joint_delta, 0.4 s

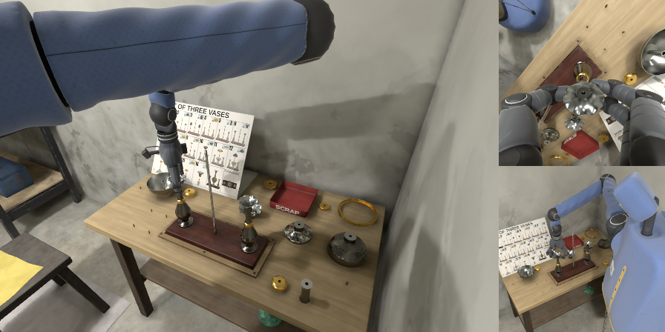R joints 72 99 -93 124 -71 -10 135, 393 -642 922, 1 -1 -100, 93 -36 1, 23, tips 0 -24 158, 15 21 160, -15 22 161. Torso joints 805. Base. Camera -375 -378 1493, 67 -50 -54, -61 -79 -2

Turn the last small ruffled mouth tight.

R488503511498505505044501t500500500i500500500m500500500 B500500500
